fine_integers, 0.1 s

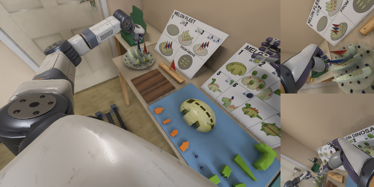R 601 -141 349, 30 95 -4, 95 -30 3, 96, tips 15 -12 123, 21 106 124, 4 106 125, -13 107 122, -28 104 102. L 711 425 150, 23 24 -94, -92 38 -13, 0, tips 15 -37 124, 17 -52 126, 6 -44 72, -10 -40 64, -22 -40 58. Base. Camera 111 37 558, 48 30 -83, 53 -85 0
60074,-14122,34935,-14554,-10917,-14300,9600,1494,-1202,12307,2111,10563,12425,395,10632,12533,-1255,10667,12163,-2814,10435,10223,71109,42470,14950,-15813,23206,1010,0,1485,-3668,12416,1687,-5215,12580,638,-4392,7158,-976,-4030,6419,-2165,-3977,5773,0,0,0

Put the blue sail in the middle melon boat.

60090,-14127,34934,-14554,-10918,-14300,9600,1492,-1200,12307,2113,10562,12425,393,10631,12533,-1256,10666,12164,-2815,10434,10224,71012,42058,14750,-15816,23204,1009,0,1507,-3912,12346,1727,-4936,12496,635,-4386,7234,-979,-4031,6408,-2144,-3981,5764,5,10,-1
